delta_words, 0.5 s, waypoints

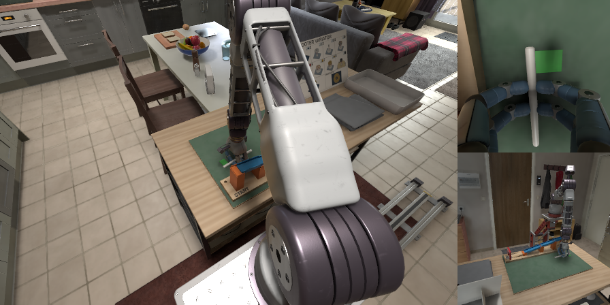R 30 735 580, -1 100 0, -58 0 81, 8, tips 18 -13 130, 18 10 130, -18 11 130, -18 -12 130. Base. Head -31 49. Camera 744, 0 76 65, 100 0 0

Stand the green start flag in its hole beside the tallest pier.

R left 4 up 16 near 2 close 8t500509495i500488493m500486492r500515492 B500500500 E501500
